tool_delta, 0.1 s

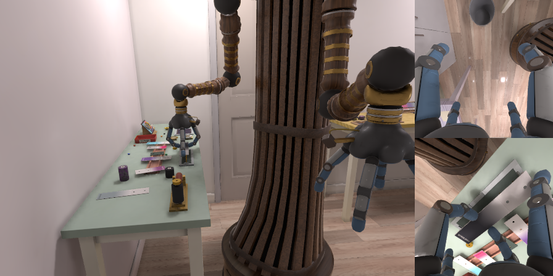R -139 392 1231, 0 100 0, -100 0 -8, 39, tips 0 -31 164, 135 0 167, 0 27 164, -136 0 165. L 352 298 494, 0 100 0, -74 0 67, 195, tips 0 110 179, 110 0 179, 0 -110 179, -110 0 179. Base. Camera 445, -1 27 96, 100 4 0

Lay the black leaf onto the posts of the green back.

R501490510501501500485t500502499i506500495m500496498r500500500 L500500500 B500500500
